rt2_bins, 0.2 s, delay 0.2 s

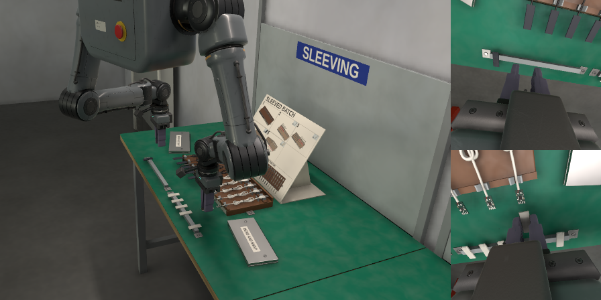R 175 -91 40, 0 0 -100, -35 -94 0, 15. L 272 287 116, 0 0 -100, -34 -94 0, 23. Base. Camera -681 -1003 809, 65 64 -41, 71 -70 4

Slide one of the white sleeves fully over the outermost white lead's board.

0 128 128 128 128 128 128 254 128 128 128 128 128 128 192 128 128 128
